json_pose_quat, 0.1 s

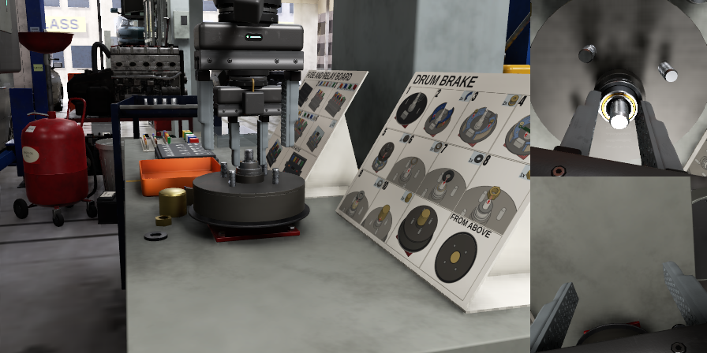R 430 -288 197, 0 0 -100, -100 1 0, 80. L 501 -2 122, 0 0 -100, 100 -1 0, 33. Camera 290 -846 274, 27 94 -21, 96 -27 0
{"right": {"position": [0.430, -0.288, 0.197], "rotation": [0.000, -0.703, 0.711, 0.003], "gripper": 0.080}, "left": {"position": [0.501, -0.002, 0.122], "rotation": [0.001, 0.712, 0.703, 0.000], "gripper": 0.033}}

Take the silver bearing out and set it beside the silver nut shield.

{"left": {"position": [0.502, -0.002, 0.128], "rotation": [0.000, 0.712, 0.703, 0.001], "gripper": 0.000}}
